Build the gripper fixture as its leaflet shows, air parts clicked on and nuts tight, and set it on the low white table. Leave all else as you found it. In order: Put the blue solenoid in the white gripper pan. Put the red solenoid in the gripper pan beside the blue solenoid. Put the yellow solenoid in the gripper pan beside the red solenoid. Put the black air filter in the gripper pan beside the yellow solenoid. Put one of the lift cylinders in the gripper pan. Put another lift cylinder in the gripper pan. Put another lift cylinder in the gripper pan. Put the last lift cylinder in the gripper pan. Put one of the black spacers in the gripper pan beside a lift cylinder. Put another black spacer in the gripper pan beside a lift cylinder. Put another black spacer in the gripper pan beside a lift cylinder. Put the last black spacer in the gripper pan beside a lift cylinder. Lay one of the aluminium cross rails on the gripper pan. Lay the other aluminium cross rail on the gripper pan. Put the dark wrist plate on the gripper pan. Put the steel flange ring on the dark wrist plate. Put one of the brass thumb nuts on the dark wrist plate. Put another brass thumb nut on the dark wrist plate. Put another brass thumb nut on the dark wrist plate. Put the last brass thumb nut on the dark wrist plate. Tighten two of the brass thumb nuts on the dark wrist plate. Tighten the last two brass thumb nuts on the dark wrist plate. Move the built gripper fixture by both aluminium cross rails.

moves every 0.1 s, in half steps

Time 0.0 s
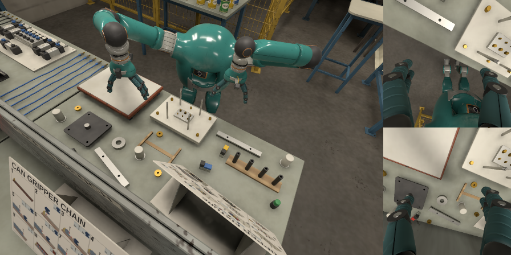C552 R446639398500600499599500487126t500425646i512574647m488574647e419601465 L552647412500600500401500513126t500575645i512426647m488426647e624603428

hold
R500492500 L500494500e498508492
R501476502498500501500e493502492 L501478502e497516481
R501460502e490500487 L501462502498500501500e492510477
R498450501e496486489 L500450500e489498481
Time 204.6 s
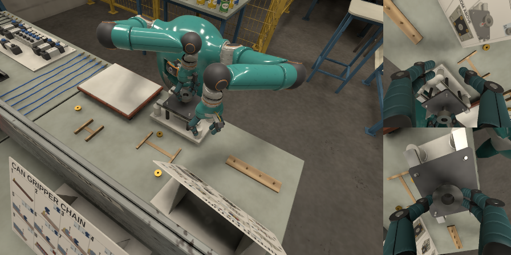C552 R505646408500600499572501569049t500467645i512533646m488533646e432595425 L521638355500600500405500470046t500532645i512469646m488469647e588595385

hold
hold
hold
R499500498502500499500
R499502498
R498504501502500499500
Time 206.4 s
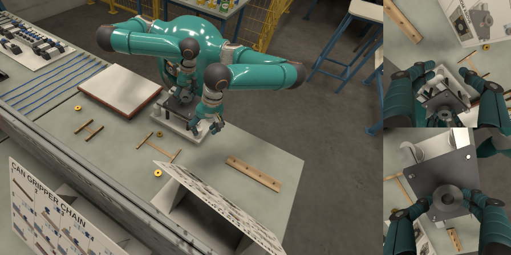C552 R505651408502600501572498569049t500467645i512533646m488533646e431598424 L521638355500600500405500470046t500532645i512469646m488469647e588595385

R500508500
R500508500
R500508500
R500508500
R500508500
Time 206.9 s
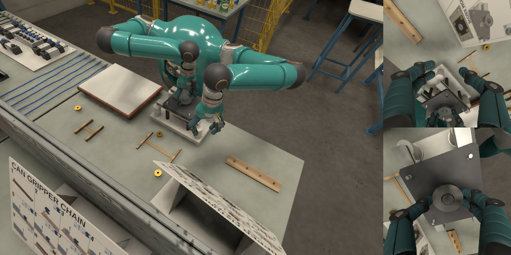C552 R505653408502600501572498569049t500467645i512533646m488533646e431600423 L521638355500600500405500470046t500532645i512469646m488469647e588595385

hold
R500498500
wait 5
R500500500t500510499i500491499m500492499
Rt500499500i500499500m500499500
Rt500499500i500501500m500501500
Rt500498500i500503500m500503500
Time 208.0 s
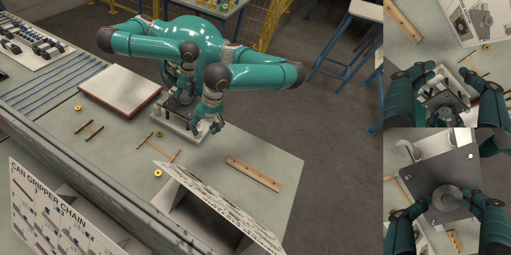C552 R505653408502600501572498569053t500464645i512535647m488534646e431600423 L521638355500600500405500470046t500532645i512469646m488469647e588595385

Rt500497500i500504500m500504500
Rt500494500i500507500m500507500
Rt500494500
Ri500504500m500504500
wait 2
L495494503500504500500
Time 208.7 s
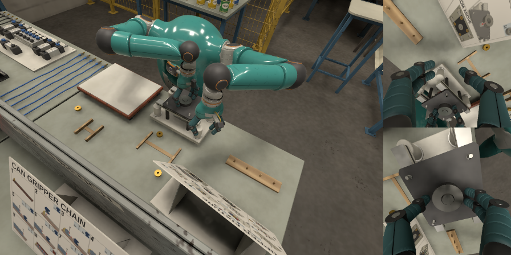C552 R505653408502600501572498569066t500458645i512541647m488541646e431600423 L521638355500600500405500470046t500532645i512469646m488469647e588595385

L487486510500512500500
L467498523500528500500
L440532540500548500500
R498490501 L422562550500562500500
R498472501 L415574556500570500500
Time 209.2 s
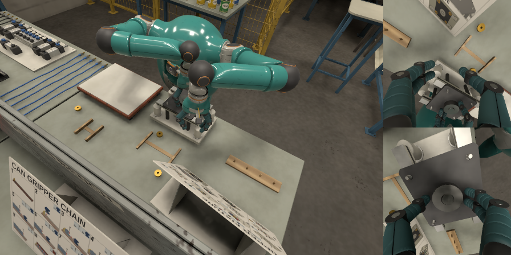C552 R505652408502600501572498569066t500458645i512541647m488541646e431599424 L509643363500600500400500504046t500532645i512469646m488469647e581597381

R485458506 L415576556500574500500e435520474
R461452517 L416578558500574500500
R429464528 L416574555501572502500
R400484539499500503500 L422572553501568502500
R389504543 L431566545501560502500
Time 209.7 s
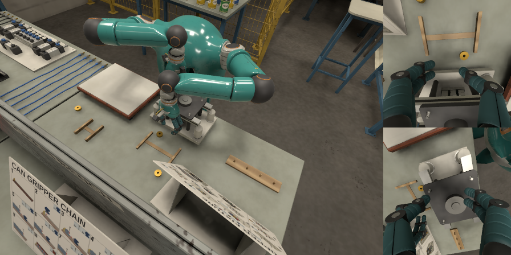C552 R490643413501600500572499569066t500458645i512541647m488541646e417595430 L486664378500600500425500566046t500532645i512469646m488469647e561605374

R393512543 L445558537500550500500
R405518539 L460552527500540500500
R422520532 L476546518501530502500
R443524525 L489534509501518502500
R463528516 L497520502
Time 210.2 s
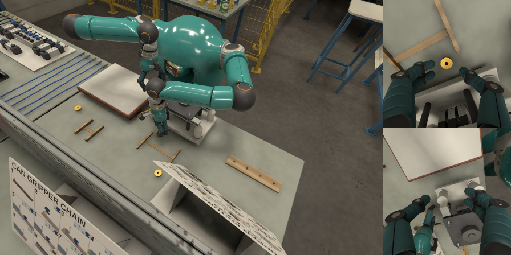C552 R466648423501600500572500569066t500458645i512541647m488541646e395600443 L476677385500600500452500588046t500532645i512469646m488469647e550613372

R482526508501500502500 L500510500
R492520502
R498510501
R500504500
hold
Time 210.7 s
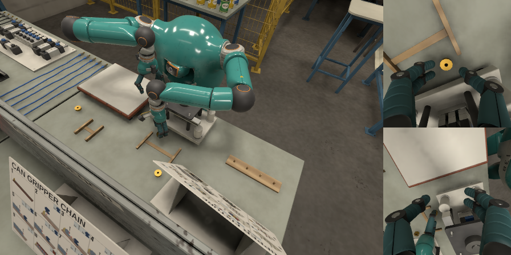C552 R464652424500600500572500569066t500458645i512541647m488541646e392602444 L476678385500600500452500588046t500532645i512469646m488469647e550614372

hold
L500514500t500496500i500504500m500504500
L500528500t500497500i500503500m500503500
L500534500498502501500t500489497i500509498m500509498
L500530500t500498500i500502500m500502500
